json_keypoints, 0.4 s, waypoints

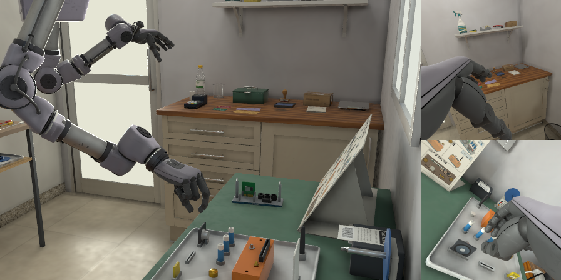R 257 -414 113, 19 -23 -95, 65 -70 30, 18, tips 15 30 124, 22 64 125, 5 63 126, -11 40 66, -27 38 59. L 438 332 452, 62 -12 -77, -64 -65 -41, 96, tips 15 13 123, 26 -106 124, 5 -107 125, -16 -106 122, -40 -102 103. Base. Camera -118 -1329 550, 40 88 -26, 91 -41 -1
{"right": {"points": [234.4, -386.7, 227.1, 244.9, -401.0, 106.9, 269.7, -427.6, 118.3], "thumb": [14.8, 30.2, 124.3], "index": [21.9, 63.6, 125.3], "middle": [5.0, 63.1, 125.6], "ring": [-11.3, 40.4, 65.8], "little": [-27.1, 37.7, 59.5]}, "left": {"points": [363.1, 347.2, 544.4, 400.8, 294.5, 428.0, 474.7, 370.4, 475.3], "thumb": [15.2, 12.5, 122.8], "index": [26.0, -105.8, 124.3], "middle": [5.0, -106.6, 124.9], "ring": [-16.1, -106.4, 121.7], "little": [-39.7, -102.1, 103.2]}, "base": [0.0, 0.0, 0.000]}

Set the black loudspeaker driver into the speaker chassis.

{"right": {"points": [279.0, -406.5, 191.0, 266.3, -394.7, 70.9, 292.2, -419.2, 71.0], "thumb": [14.8, 32.2, 124.3], "index": [21.9, 61.5, 125.3], "middle": [5.0, 61.1, 125.6], "ring": [-11.6, 40.7, 65.3], "little": [-27.3, 37.6, 59.5]}, "left": {"points": [363.4, 347.2, 544.6, 401.1, 294.4, 428.2, 474.9, 370.4, 475.4], "thumb": [14.5, 12.5, 123.0], "index": [26.0, -105.1, 124.2]}, "base": [0.1, 0.1, 0.000]}
